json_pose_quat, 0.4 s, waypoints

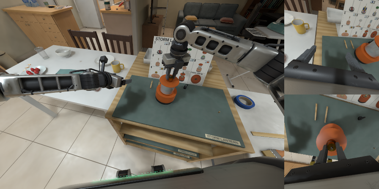R 491 -201 995, 0 0 -100, 10 -100 0, 27. L 537 63 969, 69 -45 -57, -54 -84 0, 97. Base. Head -6 51. Camera 116 -8 1327, 63 -7 -78, -11 -99 0
{"right": {"position": [0.491, -0.201, 0.995], "rotation": [0.001, 0.999, 0.049, 0.001], "gripper": 0.027}, "left": {"position": [0.537, 0.063, 0.969], "rotation": [0.132, 0.850, -0.249, 0.445], "gripper": 0.097}, "base": [0.000, 0.000, 0.000], "head": [-0.107, 0.890]}

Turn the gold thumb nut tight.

{"right": {"position": [0.490, -0.201, 0.995], "rotation": [0.001, 0.923, -0.384, 0.002], "gripper": 0.000}, "left": {"position": [0.536, 0.063, 0.970]}, "head": [-0.095, 0.883]}
